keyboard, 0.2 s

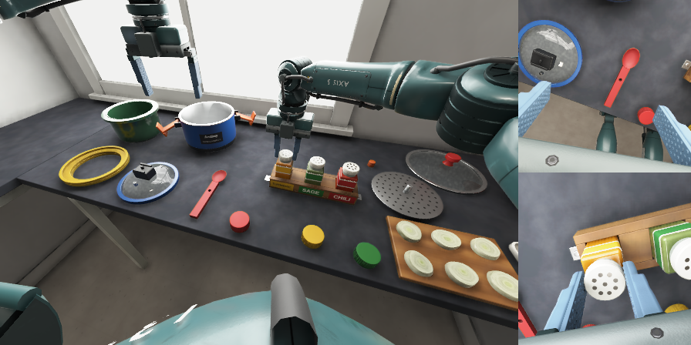R 76 330 441, 0 100 -1, 96 0 -30, 40. L -199 160 455, 0 100 1, 99 1 -12, 110. Base. Camera 440, 0 67 74, 100 0 0

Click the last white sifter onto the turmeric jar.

R> f3 x10
